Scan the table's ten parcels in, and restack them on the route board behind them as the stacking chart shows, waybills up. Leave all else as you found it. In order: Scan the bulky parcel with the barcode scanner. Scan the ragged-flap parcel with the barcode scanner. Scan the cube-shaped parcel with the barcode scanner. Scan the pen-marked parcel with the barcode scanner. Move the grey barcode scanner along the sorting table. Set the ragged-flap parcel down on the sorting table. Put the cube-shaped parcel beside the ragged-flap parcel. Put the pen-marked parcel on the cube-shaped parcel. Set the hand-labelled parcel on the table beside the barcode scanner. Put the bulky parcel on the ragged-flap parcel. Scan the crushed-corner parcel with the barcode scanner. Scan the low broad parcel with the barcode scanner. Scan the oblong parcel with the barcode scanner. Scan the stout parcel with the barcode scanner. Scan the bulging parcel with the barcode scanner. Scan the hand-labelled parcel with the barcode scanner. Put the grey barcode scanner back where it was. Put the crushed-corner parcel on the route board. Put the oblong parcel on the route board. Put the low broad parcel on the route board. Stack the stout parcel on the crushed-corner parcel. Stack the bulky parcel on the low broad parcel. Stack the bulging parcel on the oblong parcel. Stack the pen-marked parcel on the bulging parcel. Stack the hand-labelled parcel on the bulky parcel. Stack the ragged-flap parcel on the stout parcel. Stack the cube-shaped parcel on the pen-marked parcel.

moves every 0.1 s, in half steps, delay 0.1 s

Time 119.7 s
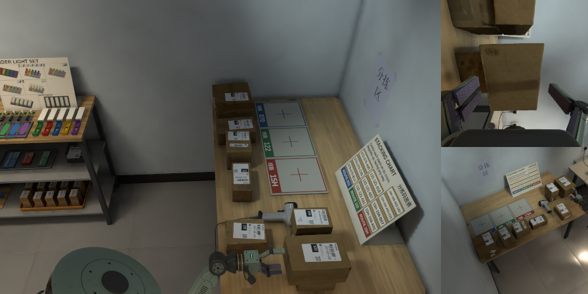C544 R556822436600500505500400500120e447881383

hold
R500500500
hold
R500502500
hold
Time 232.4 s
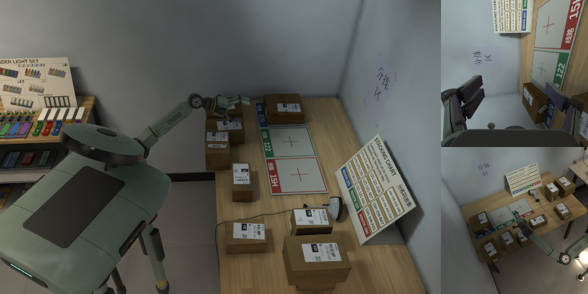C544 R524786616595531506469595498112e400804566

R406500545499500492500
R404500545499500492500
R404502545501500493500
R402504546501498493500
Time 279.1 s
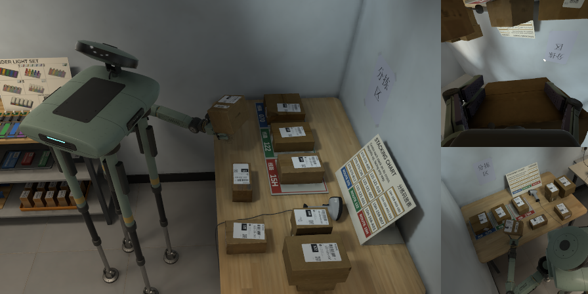C544 R512820625579465450550491586109e380834690

R550502570501482502500
R558498584501480502500
R563498592500478500500
R563500592500476500500e529532486
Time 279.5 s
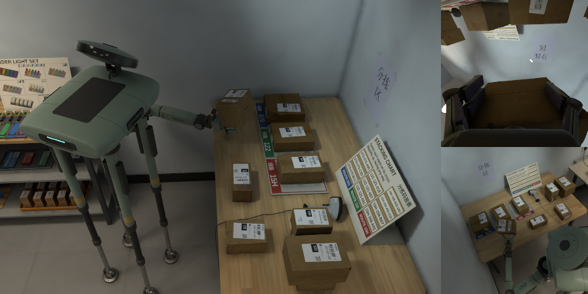C544 R523821641586466461538491592109e383836689

R563502592501476502500e532536482
R562500593501476502500e537532484
R563500592500476500500e541528485
R563500591502476499500
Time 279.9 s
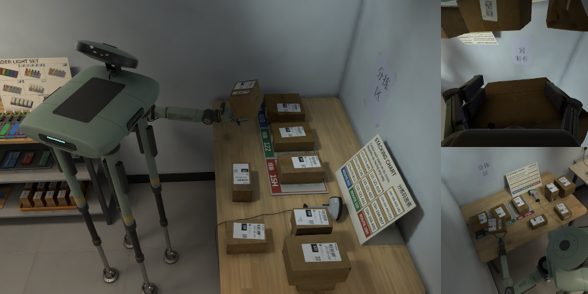C544 R537821660591467476522491597109e391842687

R564500594503474501500
R561500591501474502500
R560500590500476500500
R559500588500476500500
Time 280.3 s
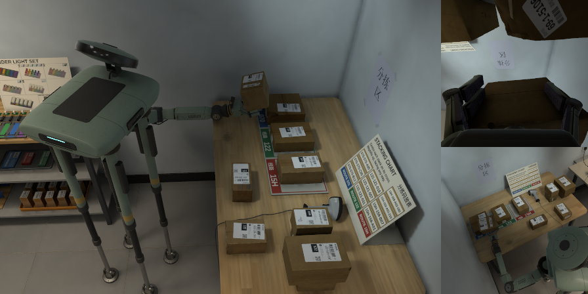C544 R551822680594467492505491599109e402845684

R549500573500480500500
R533498551500486500500
R516496528500492500500
hold
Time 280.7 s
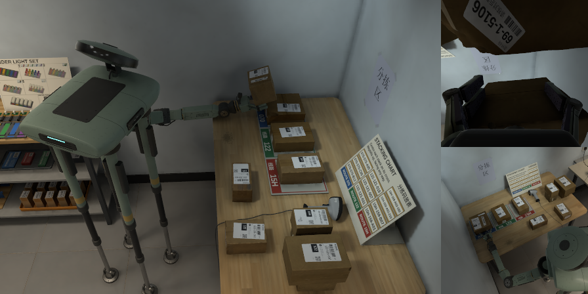C544 R561823694594467504493491599109e412846681

hold
hold
R500498500501500502500
R502512499501500508500
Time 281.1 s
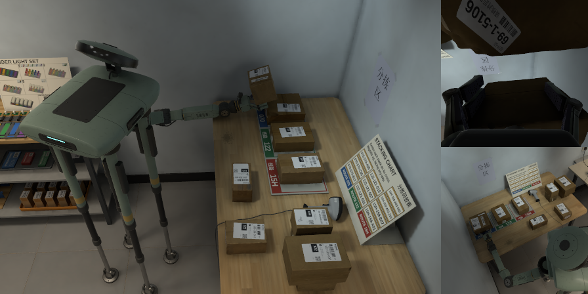C544 R561823695594467504492491599109e413847681

R503528501501500513500
R503536501500500515500
R501540502499500518500
R503536501499500518500
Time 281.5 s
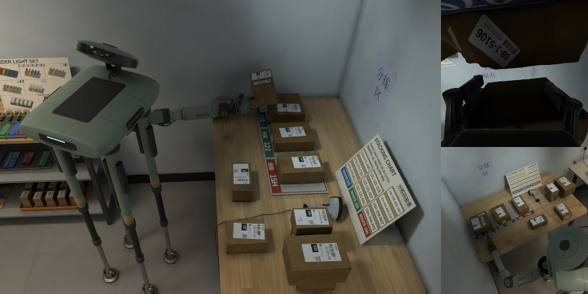C544 R561831695598479504493491599109e412847681

R503530501500500515500
R504522500501500513500
R504516500500500511500
R502512499499500509500
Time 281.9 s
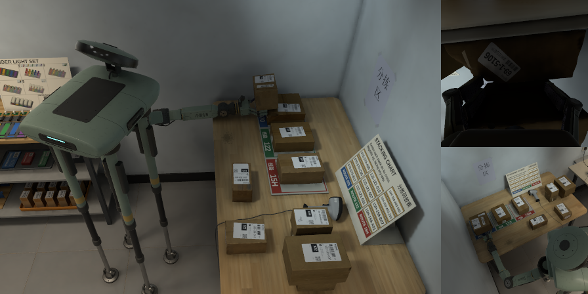C544 R562836695599487504494490599109e412847681

R503516501501500508500
R503514501501498508500
R503506501501498508500
R502506499501500508500
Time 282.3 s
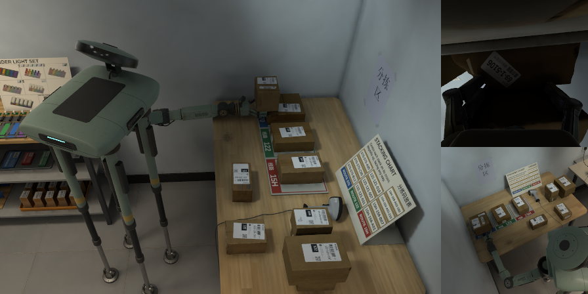C544 R562839695600494505495491599109e411847681

R500506500501500506500
R498508501501500506500
R498506501501500508500
R497510499499500509500e498500501
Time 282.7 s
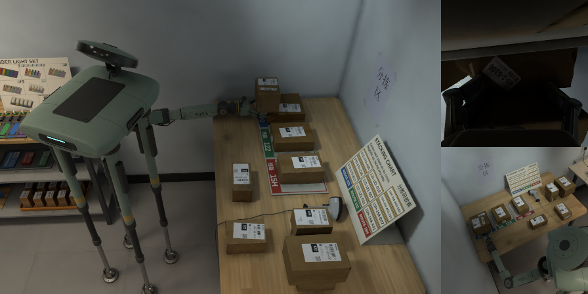C544 R562841695600500504496489599109e411847681

R496514500498500510500e496502502
R487510499e487504501
R475502498e476508499
R471500497e471508497
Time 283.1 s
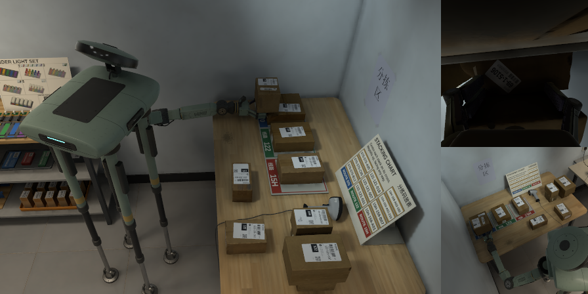C544 R560842695600505504496490599109e410847681

R473498498e473506498
R483494501501500497500e483504501
R494488501501500493500e494502501
R502484499501500491500
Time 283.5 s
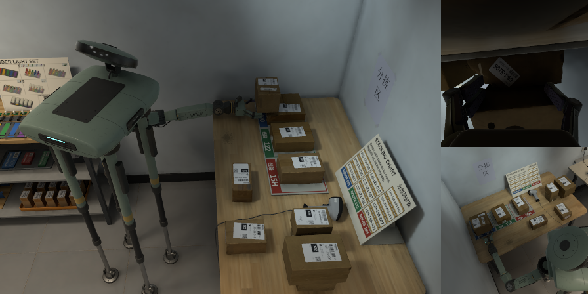C544 R555841695600503505496490599109e405849681

R504484500501500491500
R513488501499500494500
R524492501
R529496501
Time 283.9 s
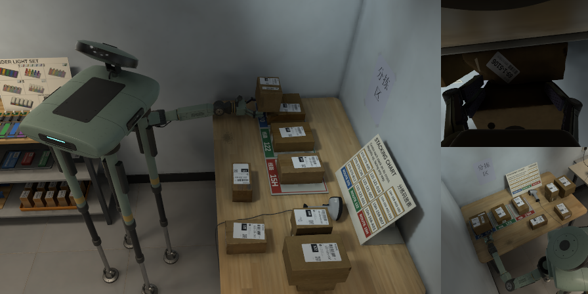C544 R558839695600499504495489599109e408848681

R527496502
R514502503499500503500
R504510500499500507500
R498514501499500509500
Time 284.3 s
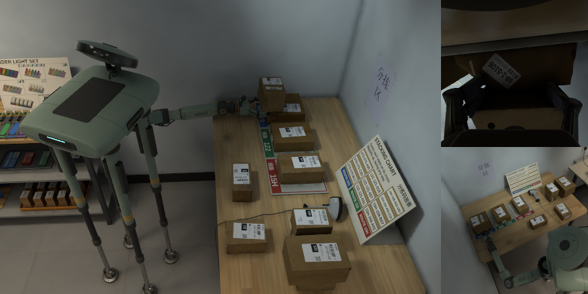C544 R562840695600500504496489599109e411847681

R497512499499500509500
R499510498
R500506500
hold
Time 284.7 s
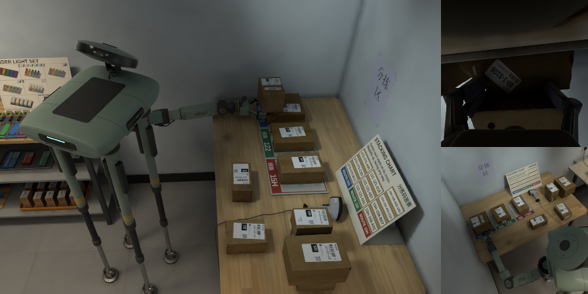C544 R562842695600505504496490599109e411847681

hold
R480500498
R458500498499500503500
R447500499e451510502
R450496495499500503500e451504503
